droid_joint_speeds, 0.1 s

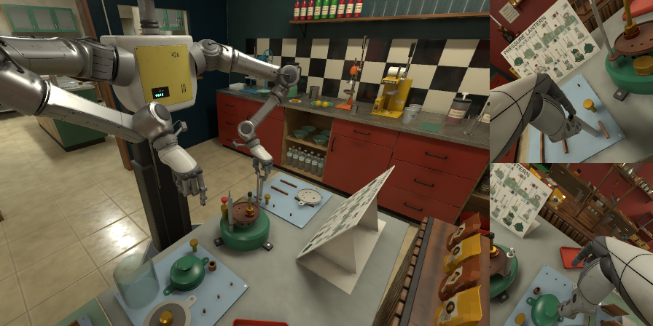R joints 84 69 -119 141 17 -66 117, 506 -207 301, 0 0 -100, 100 1 0, 52, tips 11 5 134, 16 98 136, 6 47 80, -11 44 72. L joints 57 59 -124 126 -13 -70 128, 431 225 121, 4 0 -100, -100 0 -4, 6, tips 16 -34 134, 17 -65 136, 7 -48 68, -11 -46 61. Torso joints 905. Base. Camera 980 -506 700, -59 65 -48, 74 67 0

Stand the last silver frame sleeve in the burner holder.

[0.15, -0.85, 0.23, -0.19, 0.45, -0.43, 0.36, 0.63, 0.004, 0.027, 0.000, 0.000, -0.024, 0.002, 0.000, 0.000, 0.000, 0.000, 0.000, 0.000, 0.11, 0.12, -0.01, 0.23, 0.06, -0.07, -0.07, 0.89, -0.010, 0.031, 0.000, -0.010, -0.043, 0.000, 0.001, 0.000, 0.026, 0.000, 0.010, 0.019, 0.006, 0.000, 0.000, 0.00]
